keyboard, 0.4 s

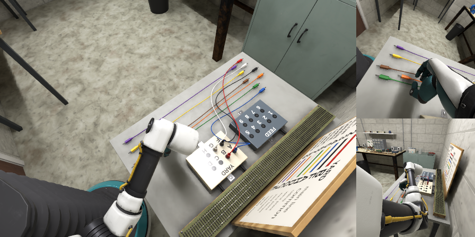R -94 652 222, -12 97 -22, -45 15 88, 5, tips 18 33 106, 18 61 108, 7 43 74, -10 40 66, -21 39 59. Base. Camera 694, -4 88 47, 100 5 0

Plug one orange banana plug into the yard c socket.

> a14 f20 k1 q8 j13
